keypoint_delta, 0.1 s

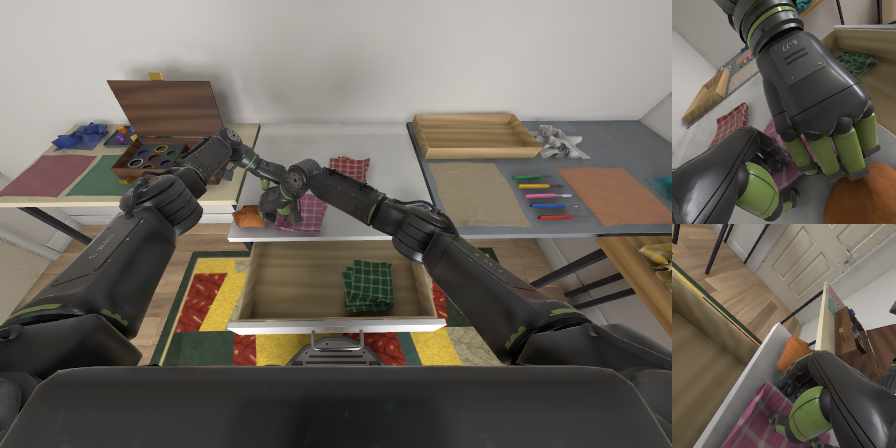R -177 565 412, 0 99 15, -100 0 0, 28, tips 15 25 125, 21 69 125, 4 69 125, -12 69 122, -28 71 110. L -183 563 499, 4 100 -6, -100 4 -1, 29, tips 15 -25 124, 21 -69 126, 4 -69 125, -13 -69 122, -27 -71 109. Base. Head 0 55. Camera 1363, 0 82 57, 100 0 0

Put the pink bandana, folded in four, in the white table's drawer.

R500501500496500500505500500t500500500r500501500l500500500 L500500500505500500496500500t500500500i500500500m500500500r500500500l500500500 E499500
